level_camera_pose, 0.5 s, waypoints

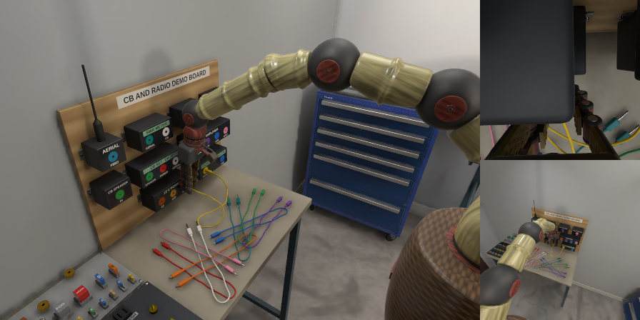R -169 631 878, -16 98 10, 55 0 84, 23. Camera 743, 0 52 86, 100 -1 0
R458658469484598510555500584023

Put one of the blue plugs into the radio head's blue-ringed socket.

R470639450484599504520500598019
